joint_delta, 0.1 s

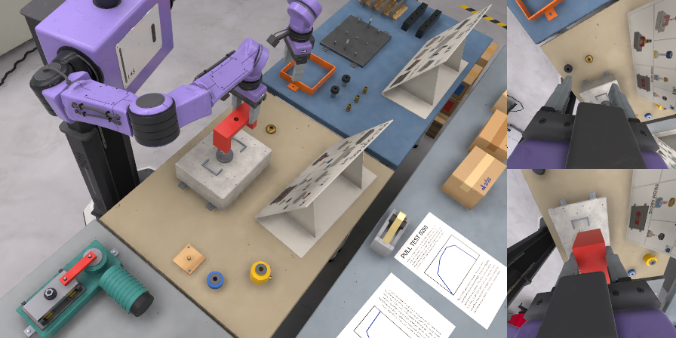R joints 107 12 77 98 -46 -94 35, 424 42 262, 0 0 -100, 97 -26 0, 50. L joints 132 53 47 108 84 91 -124, 485 260 282, 0 0 -100, 64 -77 0, 70. Torso joints 832. Base. Camera 716 -770 1237, -16 54 -82, 91 40 8

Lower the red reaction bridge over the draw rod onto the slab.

R513489495524506509529490 L501501500502499500501500 B500500500
